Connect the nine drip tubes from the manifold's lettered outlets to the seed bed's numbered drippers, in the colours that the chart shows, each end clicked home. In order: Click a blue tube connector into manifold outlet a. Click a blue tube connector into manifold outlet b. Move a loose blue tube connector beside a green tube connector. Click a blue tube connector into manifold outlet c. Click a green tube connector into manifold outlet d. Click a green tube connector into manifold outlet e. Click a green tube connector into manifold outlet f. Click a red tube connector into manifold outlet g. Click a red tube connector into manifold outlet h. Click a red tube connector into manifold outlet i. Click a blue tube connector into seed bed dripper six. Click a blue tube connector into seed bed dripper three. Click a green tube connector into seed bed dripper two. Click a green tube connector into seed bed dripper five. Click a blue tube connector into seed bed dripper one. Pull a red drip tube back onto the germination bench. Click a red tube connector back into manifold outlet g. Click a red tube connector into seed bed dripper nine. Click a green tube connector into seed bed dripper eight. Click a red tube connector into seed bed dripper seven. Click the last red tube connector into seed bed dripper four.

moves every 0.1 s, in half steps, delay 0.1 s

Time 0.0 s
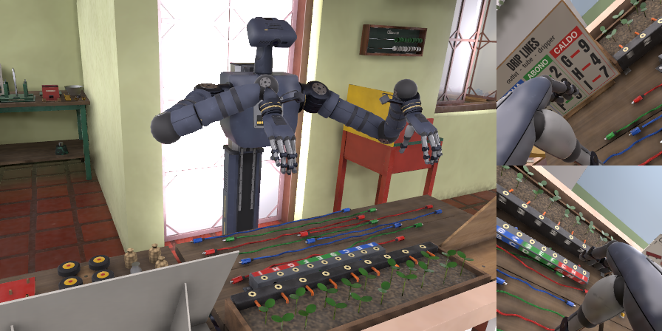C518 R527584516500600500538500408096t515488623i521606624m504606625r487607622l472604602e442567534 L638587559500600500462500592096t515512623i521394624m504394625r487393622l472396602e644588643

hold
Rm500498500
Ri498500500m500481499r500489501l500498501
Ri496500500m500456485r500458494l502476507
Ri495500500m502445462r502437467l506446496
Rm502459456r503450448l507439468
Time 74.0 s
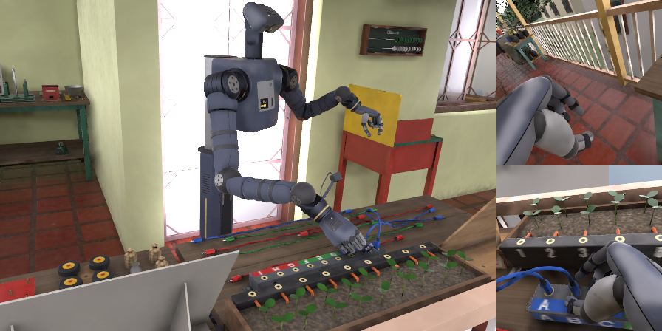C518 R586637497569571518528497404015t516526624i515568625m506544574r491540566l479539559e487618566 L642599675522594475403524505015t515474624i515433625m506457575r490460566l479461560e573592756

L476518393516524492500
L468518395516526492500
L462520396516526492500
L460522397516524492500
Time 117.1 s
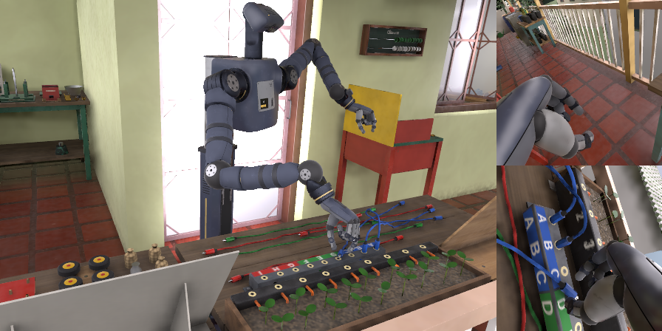C518 R569635491495595468594494466016t515525624i515568625m506544574r490541566l479539560e480607549 L638597688521592467403518487015t515474624i515432625m507456574r490460566l478461560e578514763

R504494507466504511500
R503494505464506512500
R502496506464506514500
R504496507468504513500
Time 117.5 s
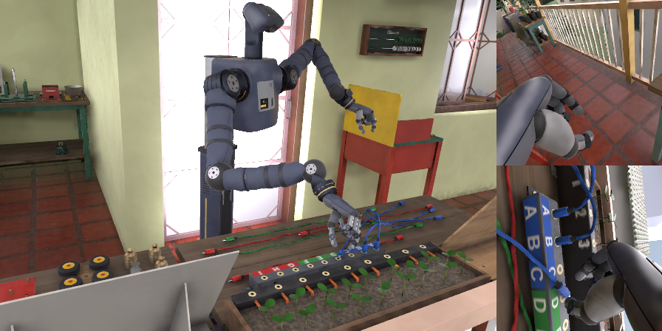C518 R570633492485582444593493464016t515525624i515568625m506544574r490541566l479539560e481610552 L638597688521592467403518487015t515474624i515432625m507456574r490460566l478461560e578514763

R503498505472504512500
R501498504479504508500
hold
R500500500496500501500
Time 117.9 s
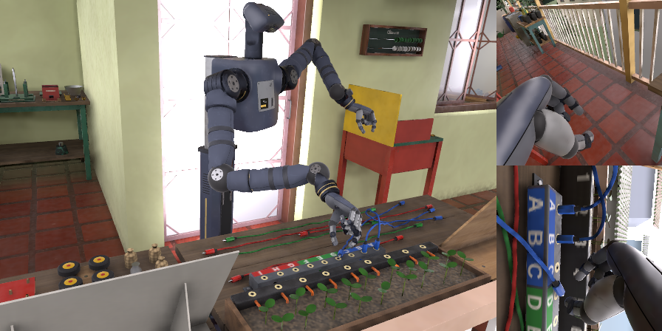C518 R570632493478569431592493463016t515525624i515568625m506544574r490541566l479539560e482612555 L639597688521592467403518487015t515474624i515432625m507456574r490460566l478461560e578514763

hold
R500500500
R500504500
R498514499500504500500
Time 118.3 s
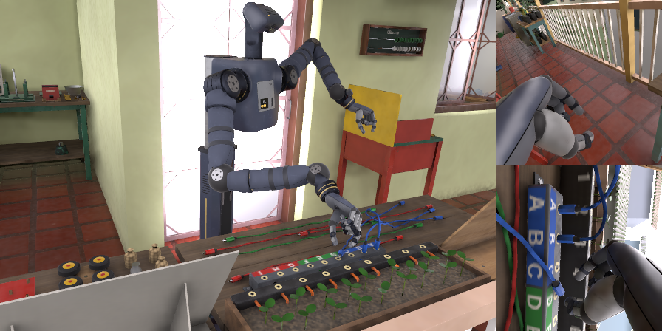C518 R570632492478568430593493463016t515525624i515568625m506544574r490541566l479539560e482612555 L639597688521592467403518487015t515474624i515432625m507456574r490460566l478461560e578514763

R498524499500506500500
R500528500500504500500
R500528500
R500524500
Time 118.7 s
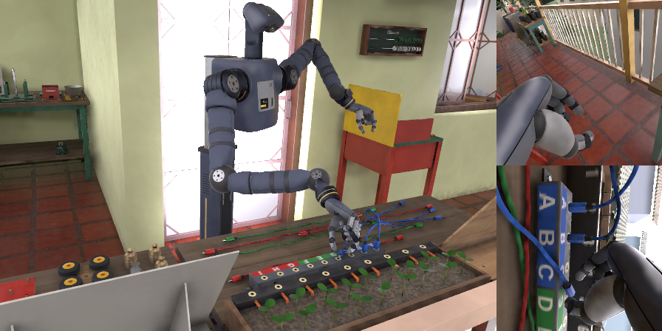C518 R570638492475568431591493460016t515525624i515568625m506544574r490541566l479539560e483613557 L639597688521592467403518487015t515474624i515432625m507456574r490460566l478461560e578514763

R498516501
R498512501
Rt504500501
hold
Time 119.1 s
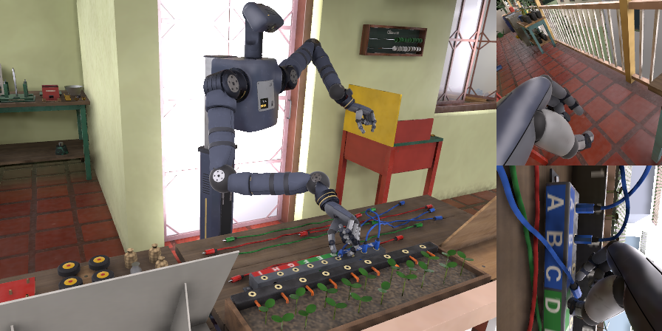C518 R570639493475568431591492460015t511526624i515568625m506544574r490541566l479539560e483614558 L638597689522592467403518487015t515474624i515432625m507456574r490460566l478461560e578514763

R497508497502500499500t504503501i500496500
Rt504504500
Rt504505500i500496500
Rt504505500i500496500
R499508498t504505500i500496500
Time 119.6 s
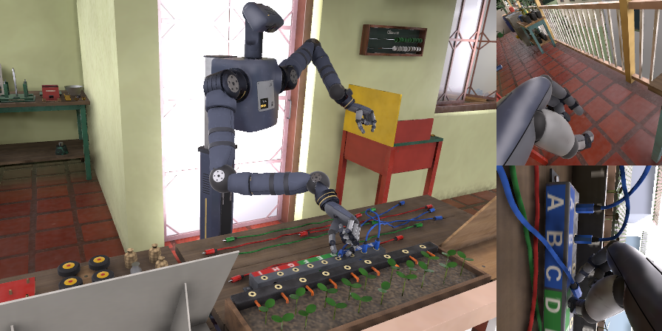C518 R570639492475568431591493460011t511528624i515565625m506544574r490541566l479539560e483614558 L638597689522592467403518487015t515474624i515432625m507456574r490460566l478461560e578514763

Rt504505500i500495500
Rt504505500i501494500
Rt504505500i501494500
Rt503505500i501492499
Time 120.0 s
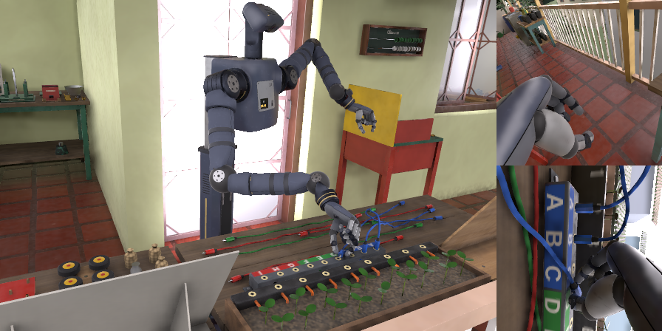C518 R570639492476568431591492460006t512532624i515562626m506544574r490541566l479539560e483614558 L638597689521592467403518487015t515474624i515432625m507456574r490460566l478461560e578514763

Rt503505500i501491499
Rt503501500i501494499
Rt504506498i502490497m500500499r500500499l500500499
Rt504511496i503486494m500500497r500500497l500500497
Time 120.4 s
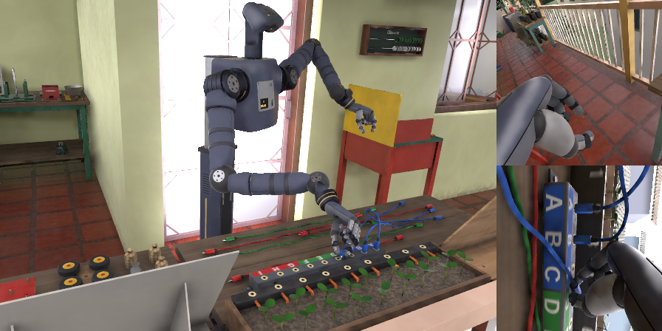C518 R570639492476568431591492460002t512534625i515560627m506544574r490541566l479539560e483614558 L638597689522592467403518487015t515474624i515432625m507456574r490460566l478461560e578514763

Rt504514496i503484494
Rm500500497r500500497l501500497
Rm500500497r500500497l501501497
Rm500500497
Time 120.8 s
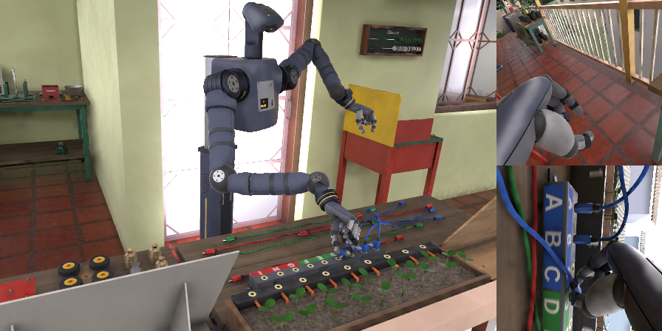C518 R570639492476568431591492460001t513536624i516559626m506544571r490541563l479539557e483614558 L638597689522592467403518487015t515474624i515432625m507456574r490460566l478461560e578514763

Ri503484494m500500497r500500497l500500498
Rm500500497r500500497l500500498
R498508501504502499500t503513496i503483494m500500497l500500498
R496506499511504493500m500500497r500501498l500501498
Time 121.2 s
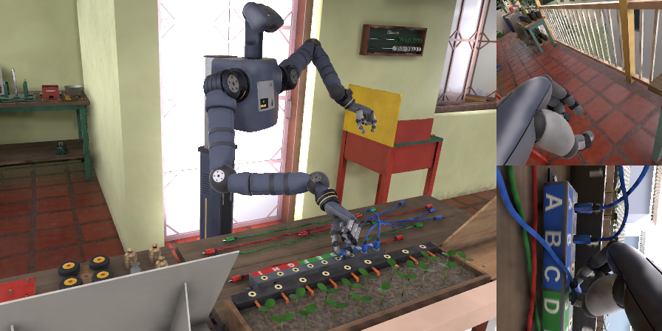C518 R570639492476568431591492460001t513536624i516559626m506544567r490540559l479540554e483614558 L638597689522592467403518487015t515474624i515432625m507456574r490460566l478461560e578514763

R496500499517508487500m500500497
R496494499522510482500i502482494r499501498l500501499
R496488499523512477500m500501498r499501499l500501499
R496480499524514475500t504511496i502486495r499501499
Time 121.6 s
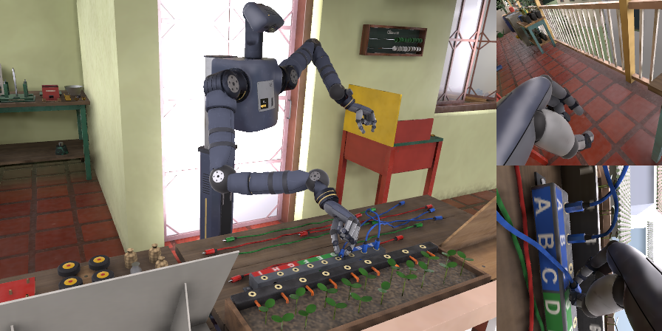C518 R570639492480577440588488454001t512536624i516559626m506544564r490541557l479541552e483614558 L639597688521592467403518487015t515474624i515432625m507456574r490460566l478461560e578514763

R498476501524514475500t503507498i502491497r500502499
R498476501524512475500i501492498m500500501r500501500l500500501
R498478501524512475500t502508498i501493498r500500501
R498480499524514475500t501508498m500499502
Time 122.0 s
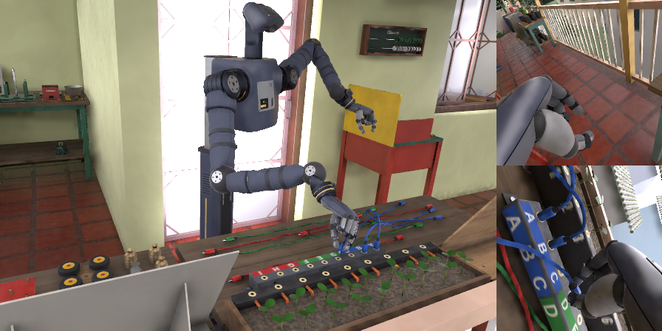C518 R569635493490590457580481443003t514534624i516558626m506545563r490543556l478541551e483615559 L639597688521592467403518487015t515474624i515432625m507456574r490460566l478461560e578514763

R499480498524514475500
R500478500522512475500
R500480500522512475500
R500482500524514475500
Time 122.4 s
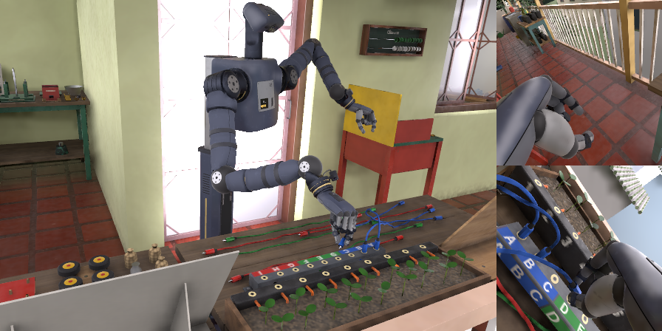C518 R570630494505596474569478432002t513534625i516558626m507544565r490542557l478541552e485615560 L639597688521592467403518487015t515474624i515432625m507456574r490460566l478461560e578514763

R502482501524514475500
R506486500524514475500
R510492499524512475500
R512502497522512475500
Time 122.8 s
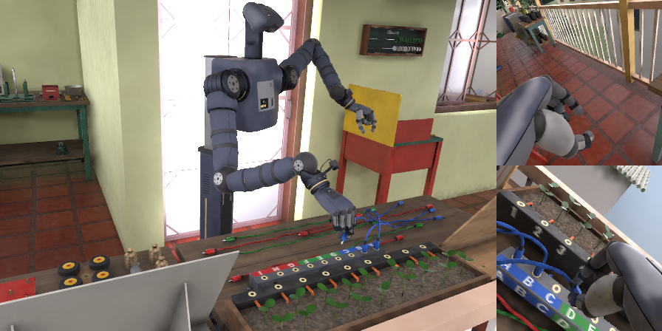C518 R571627494522597491557479421002t513534625i516558626m507544565r490542557l478541552e487616562 L638597688521592467403518487015t515474624i515432625m507456574r490460566l478461560e578514763

R511512495522514475500
R506518492524514475500
R504518491524512475500
R504518491522512475500
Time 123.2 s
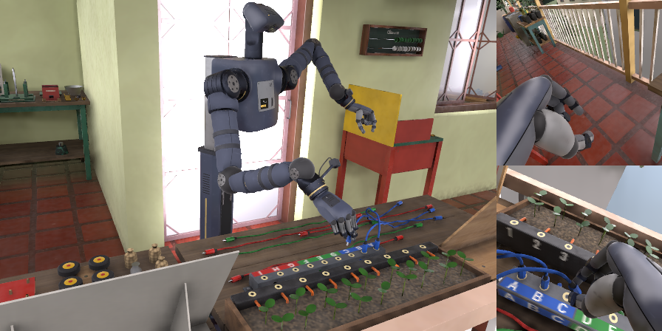C518 R574628494540591505546485412002t513534625i516558626m507544565r490542557l478541552e490618565 L639597688521592467403518487015t515474624i515432625m507456574r490460566l478461560e578514763

R502520491522514475500
R500518494524514475500
R498514494522512475500
R499510496520510480500
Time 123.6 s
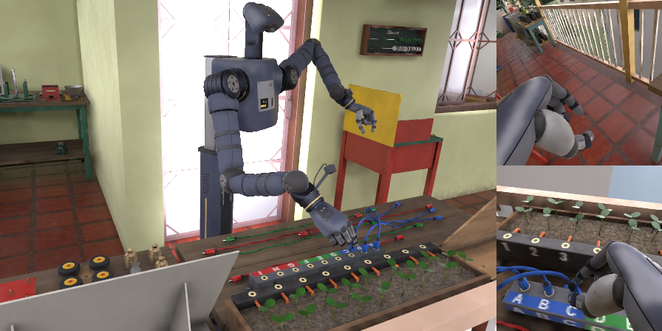C518 R575632492558580516534494406002t513534624i516558626m507544565r490542557l478541552e492619568 L639597688521592467403518487015t515474624i515432625m507456574r490460566l478461560e578514763

R499506496515508486500
R499502498506504492500
R500500500501502498500
hold
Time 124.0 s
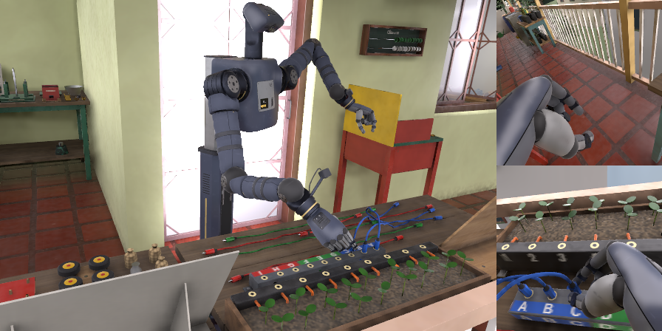C518 R575633492568571521529500404002t513534624i516558626m507544565r490542557l478541552e492620570 L639597688521592467403518487015t515474624i515432625m507456574r490460566l478461560e578514763

hold
hold
hold
hold
R498504501502500491500
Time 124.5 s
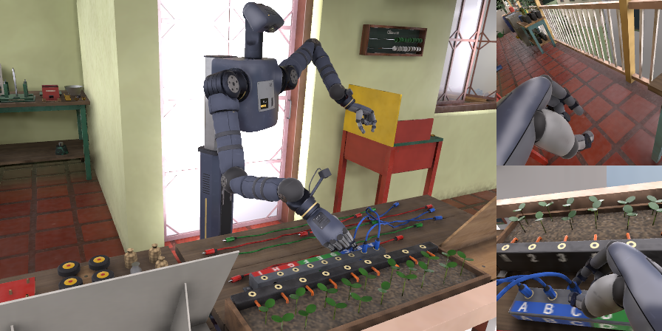C518 R576633492568571520528501404002t513534624i516558626m507544565r490542557l478541552e492620570 L639597688521592467403518487015t515474624i515432625m507456574r490460566l478461560e578514763

R496510499504500482500t501510497i501492497
R496512501505500486500
R498512501m500500499
R500510500
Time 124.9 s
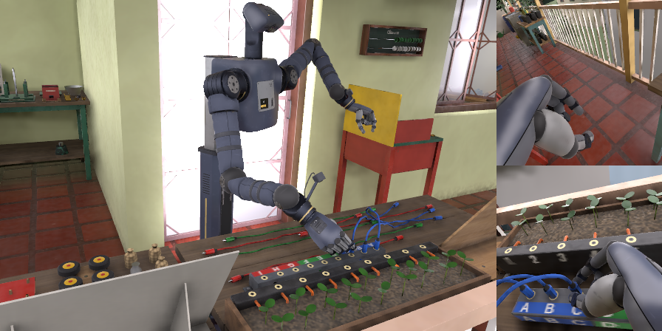C518 R575635492574564522528500404002t512534624i516558626m507544565r490542557l478541552e491620572 L638597688521592467403518487015t515474624i515432625m507456574r490460566l478461560e578514763

R500508500
Rt502511497i502491497r500501499
Rt502512496i502489496m500501499l500500499
Rt502514496i502487496
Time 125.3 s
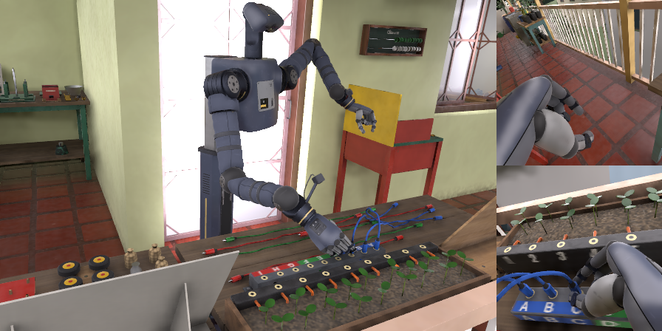C518 R575636492574564522528500404002t513534624i516558626m507544564r490543557l478541552e491620572 L638597689522592467403518487015t515474624i515432625m507456574r490460566l478461560e578514763

Rt502516494i502486495r500500499
Rt501517494i502484494
Rt502519493i503482493 L503500495500502500500
Ri502482493 L512500484501510496500
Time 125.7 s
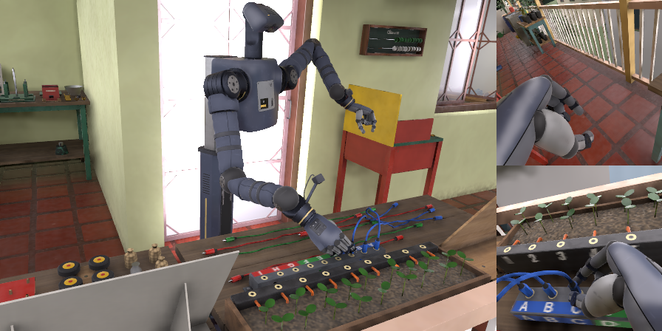C518 R575636492574564522528500404002t513535624i516558626m507545563r490543556l478541551e491621572 L639597688521592467403518487015t515474624i515432625m507456574r490460566l478461560e578514763

Rt502518494 L521500470504516491500
L523502444505524488500
L522504426507528486500
L513504418505526486500
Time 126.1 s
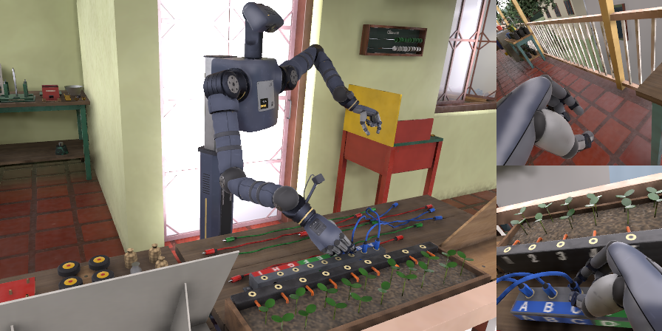C518 R575636492574564522528500404002t513535624i516558626m507545563r490543556l478541551e491621572 L643598679523592467403525502015t515474624i515432625m507456574r490460566l478461560e583521763

L506504420503522489500
L499504419503522489500
L494504408505526486500e515694463
L491504397506528484500
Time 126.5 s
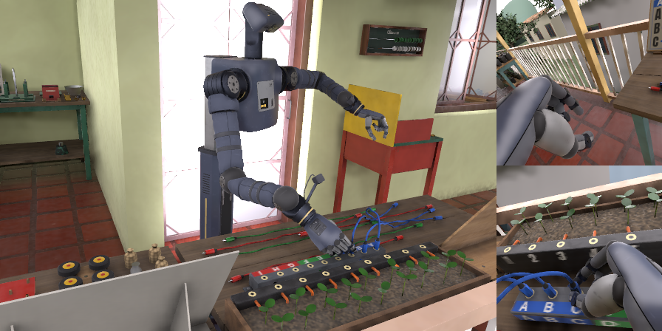C518 R575636492574564522528500404002t513535624i516558626m507545563r490543556l478541551e491621572 L644599662525591466408533520015t515474624i515432625m507456574r490460566l478461560e590553763

R499504498 L488506392506530484500
L483506391504530484500
L480506392504530484500
L480506394506530484500
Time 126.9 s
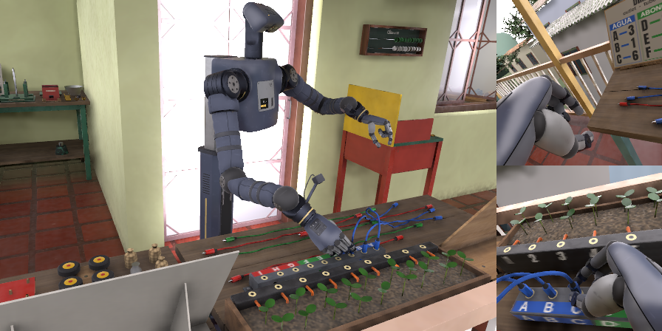C518 R575636492574564522528500404002t513535624i516558626m507545563r490543556l478541551e491620572 L641600638527589464419542541015t515474624i515432625m507456574r490460566l478461560e595582747

L481508395506530484500
L479508396504530484500
L477508397504530484500e523520424
L475508397505530486500
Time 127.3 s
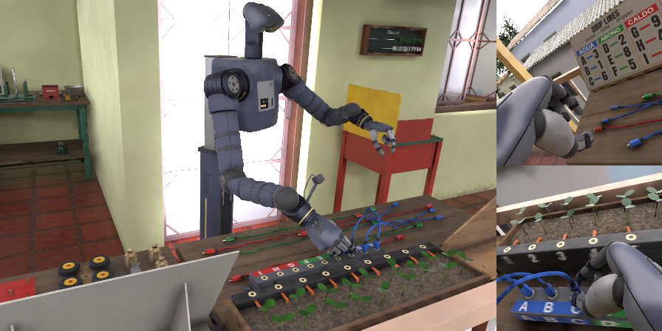C518 R575636492574564522528500404002t513535624i516558626m507545563r490543556l478541551e491620572 L636601614529587461436548560015t515474624i515432625m507456574r490460566l478461560e600593728

L475508397505530486500
L475510397505530486500
L475510397505530486500
L473510398504530484500
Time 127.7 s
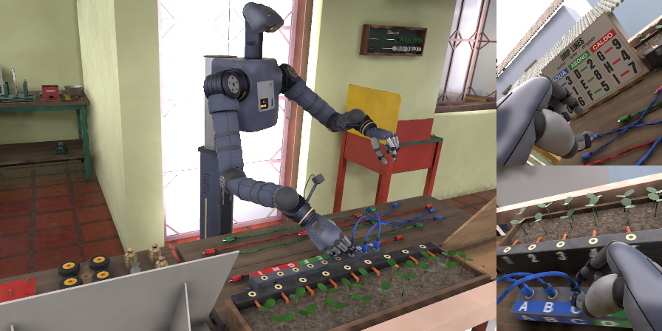C518 R575636492574564522528500404002t513535624i516558626m507545563r490543556l478541551e491621572 L631603591530586458457551575015t515474624i515432625m507456574r490460566l478461560e605595710

L473512399504530484500
L473514399505530486500e514478422
L473514399505530486500e512470420
L473514399505528486500e507468417
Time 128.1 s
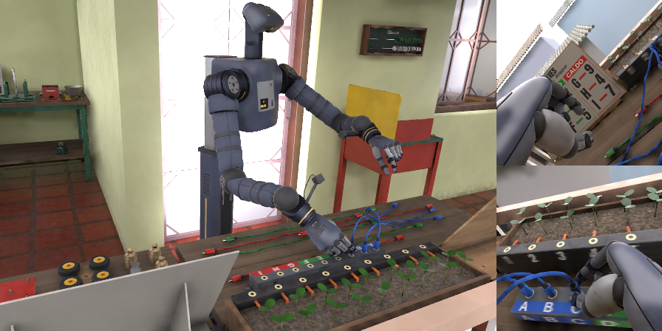C518 R575636492574564522528500404002t513535624i516558626m507545563r490543556l478541551e491621572 L624605568530584455482551584015t515474624i515432625m507456574r490460566l478461560e608592692

L471516400505528486500
L472518408505530486500
L478518423505530486500
L485518444505528488500
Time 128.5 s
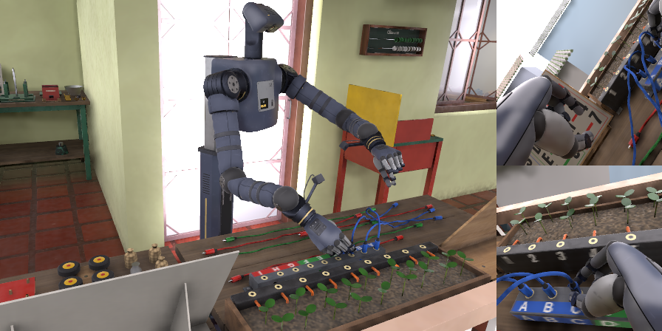C518 R575636492574564522528500404002t513535624i516558626m507545563r490543556l478541551e491621572 L618608547529583452508548587015t515474624i515432625m507456574r490460566l478461560e609584673

L492518463504522491500
L499514480502514493500
hold
hold
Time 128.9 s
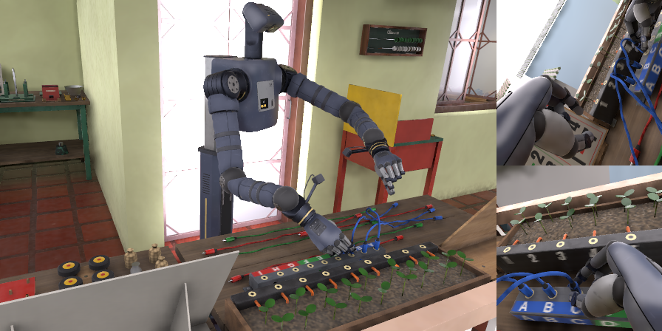C518 R575636492574564522528500404002t513535624i516558626m507545563r490543556l478541551e491621572 L616611539528582450524544587015t515474624i515432625m507456574r490460566l478461560e610573663

L501502502
hold
Rt503520493
R500506500496500501500t504529487i505473488
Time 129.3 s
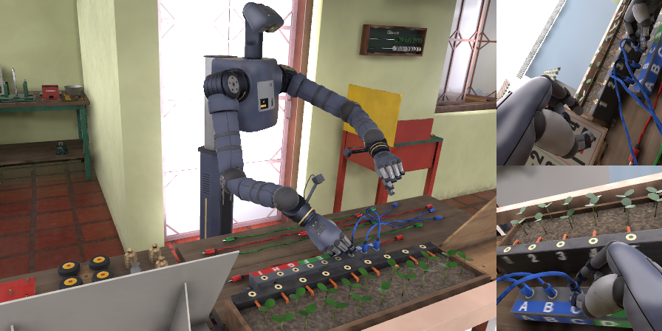C518 R575636492574564522528500404002t513535624i516558626m507545563r490543556l478541551e491621572 L616611540528582450523544587015t515474624i515432625m507456574r490460566l478461560e610573663

R500512500495500503500t505534483i506469484e487502497
R498516501493500504500i506468484e480502495
R498520501491500504500i506468483e481502499
R500520500493500506500e487502499
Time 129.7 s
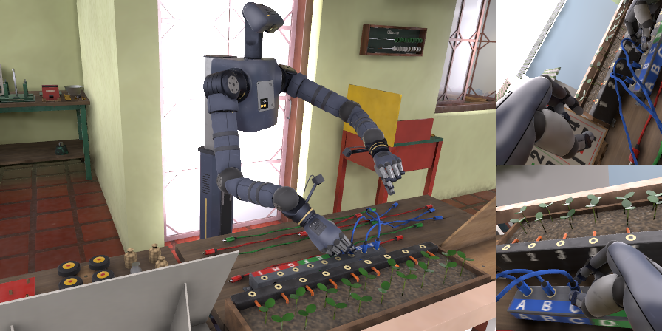C518 R575636492573566519528496404000t513536624i517558626m507545563r490543556l478541551e489621571 L616611540528582450523544586015t515474624i515432625m507456574r490460566l478461560e610573663

Re494502500
hold
hold
R500522500499500502500 L501502496500502500500
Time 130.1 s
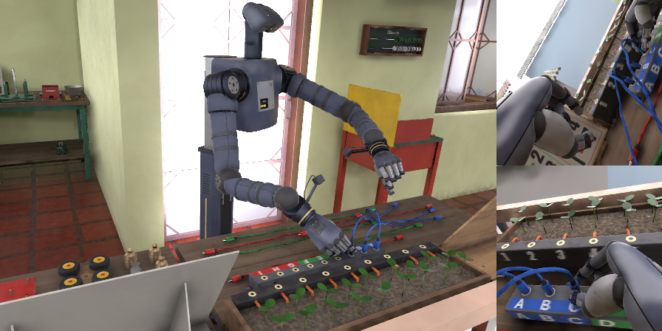C518 R575637492572567517528494404000t514536623i516558626m507545563r490543556l478541551e487621571 L616611540528582450523544586015t515474624i515432625m507456574r490460566l478461560e610573663

R498528501496500501500
R498530501496500501500 L503502497
R499532502t504531485i506466481
R498528501499498502500
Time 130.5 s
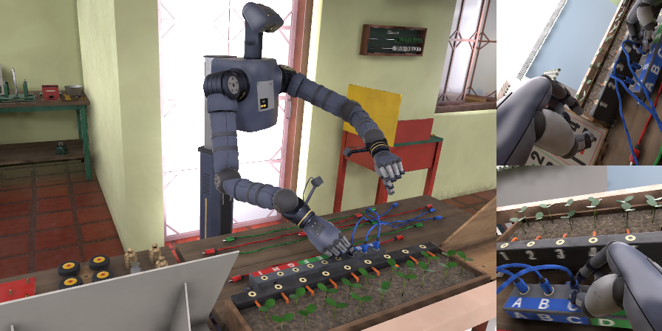C518 R575638492573566515528491404000t515537623i516558626m507545563r490543556l478541551e487621572 L616611540528582450524545586015t515474624i515432625m507456574r490460566l478461560e610573663

hold
R499524502
R499524502503500503500
R499522502
R500514500507500504500
